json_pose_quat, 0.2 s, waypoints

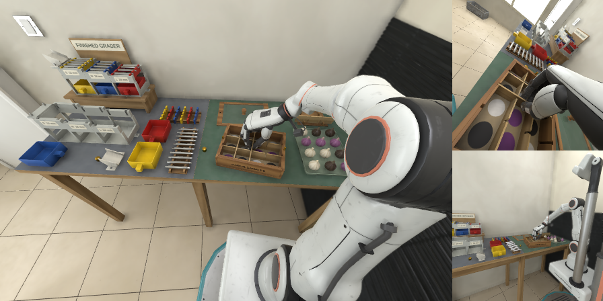R 516 130 62, 1 7 -100, 10 99 7, 0, tips 21 57 176, 34 76 178, 10 76 178, -15 61 80, -31 59 72. Base. Camera 17 169 614, 63 10 -77, 16 -99 0
{"arm": {"position": [0.516, 0.130, 0.062], "rotation": [0.002, 0.051, 0.998, 0.034], "gripper": 0.000, "thumb": [0.021, 0.057, 0.176], "index": [0.034, 0.076, 0.178], "middle": [0.010, 0.076, 0.178], "ring": [-0.015, 0.061, 0.080], "little": [-0.031, 0.059, 0.072]}, "base": [0.000, 0.000, 0.000]}

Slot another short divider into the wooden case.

{"arm": {"position": [0.516, 0.130, 0.054], "rotation": [0.004, 0.051, 0.998, 0.034], "gripper": 0.001, "thumb": [0.022, 0.064, 0.174], "index": [0.033, 0.073, 0.177], "middle": [0.010, 0.073, 0.176], "ring": [-0.015, 0.062, 0.079]}}
